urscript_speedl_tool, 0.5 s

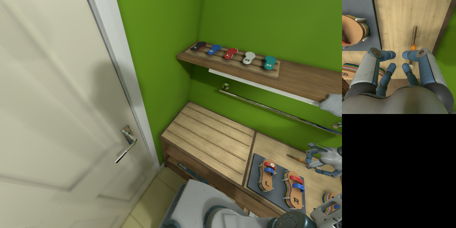R 772 650 180, 8 100 -2, 98 -7 19, 31, tips 0 -25 158, 25 0 158, 0 25 158, -25 0 158. Base. Camera 1497, 0 77 64, 100 0 0

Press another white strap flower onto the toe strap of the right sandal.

speedl(in_tool([-0.028, 0.148, 0.046, -0.06, -0.02, 0.01]), a=5)
rq_move(206)
set_thumb([0.000, 0.000, 0.000])
set_index([0.000, 0.000, 0.000])
set_middle([0.000, 0.000, 0.000])
set_ring([0.000, 0.000, 0.000])
set_base([0.000, 0.000, 0.000])
